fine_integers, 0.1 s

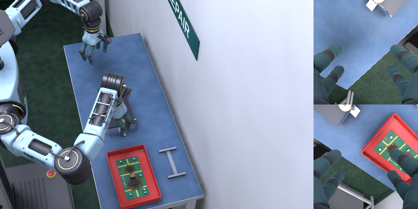R 428 -199 972, 0 0 -100, 65 -76 0, 69, tips 18 -43 131, 19 42 131, -19 43 131, -19 -43 131. L 423 181 971, 0 0 -100, -76 -65 0, 69, tips 19 43 131, 19 -42 131, -19 -43 131, -19 42 131. Base. Camera 254 -1244 2349, 19 61 -77, 96 -26 3
42762,-19898,97175,-29471,-10843,31,6888,1842,-4263,13104,1857,4245,13096,-1857,4269,13088,-1857,-4258,13092,42290,18129,97137,28525,-13123,-42,6887,1884,4265,13136,1857,-4242,13107,-1857,-4305,13106,-1857,4232,13143,0,0,0

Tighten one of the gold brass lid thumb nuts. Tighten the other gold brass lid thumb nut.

done
